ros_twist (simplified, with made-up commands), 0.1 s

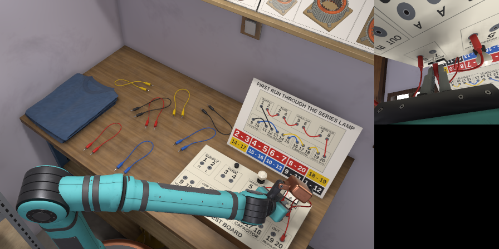R 252 -616 103, 50 -54 -67, 74 68 0, 10. Camera -350 -359 1153, 66 6 -75, 9 -100 -1

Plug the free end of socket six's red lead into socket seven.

twist: {linear: {x: 0.000, y: 0.000, z: 0.000}, angular: {x: 0.00, y: 0.00, z: 0.00}}
gripper: {position: 0.000}
